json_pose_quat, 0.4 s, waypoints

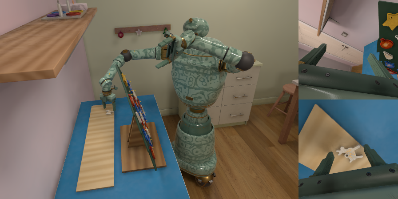R 523 -468 42, -1 0 -100, -18 98 0, 79. L 629 76 562, 97 -17 -16, -20 -29 -94, 110. Base. Camera 1391 611 862, -68 -54 -49, -61 79 -4
{"right": {"position": [0.523, -0.468, 0.042], "rotation": [0.003, 0.093, -0.996, 0.000], "gripper": 0.079}, "left": {"position": [0.629, 0.076, 0.562], "rotation": [0.333, -0.578, 0.495, -0.557], "gripper": 0.110}, "base": [0.000, 0.000, 0.000]}

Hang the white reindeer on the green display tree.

{"right": {"position": [0.524, -0.467, 0.022], "rotation": [0.004, 0.093, -0.996, 0.000], "gripper": 0.039}}
